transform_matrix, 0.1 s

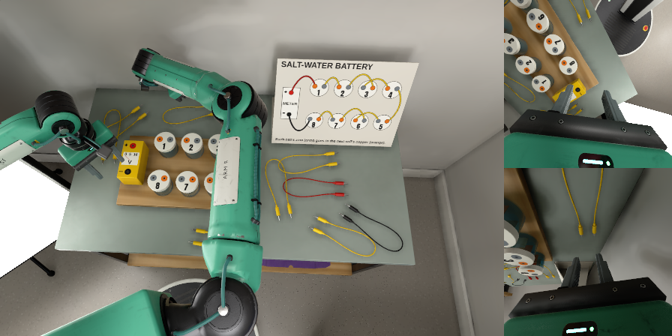R 726 -403 131, -10 -55 -83, 99 -16 -1, 30. L 507 -103 284, -15 -5 -99, -35 94 0, 55. Base. Camera 66 -291 1062, 34 -16 -93, -42 -91 1
right matrix: 0.124 0.988 -0.097 0.726 0.820 -0.157 -0.550 -0.403 -0.558 -0.011 -0.829 0.131; gripper: 0.030
left matrix: -0.925 -0.350 -0.149 0.507 -0.346 0.937 -0.051 -0.103 0.158 0.005 -0.987 0.284; gripper: 0.055
base: 0.000 0.000 0.000

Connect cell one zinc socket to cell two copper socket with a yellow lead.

right matrix: 0.156 0.980 -0.123 0.743 0.783 -0.199 -0.590 -0.415 -0.602 -0.004 -0.798 0.095
left matrix: -0.925 -0.348 -0.149 0.507 -0.345 0.937 -0.051 -0.103 0.157 0.005 -0.988 0.284
